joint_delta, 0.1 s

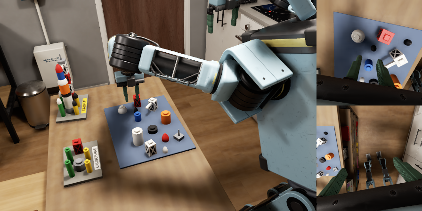R joints 121 8 -67 87 100 -114 83, 432 2 344, 0 0 -100, 0 -100 0, 110. L joints -46 133 44 85 110 -65 11, 539 380 97, 0 1 -100, -28 -96 -1, 35. Torso joints 459. Base. Camera -395 772 768, 71 -39 -58, -52 -85 -6

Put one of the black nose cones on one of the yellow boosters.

R497501499501499502500500 L487513508493501505508500 T501 B500500500
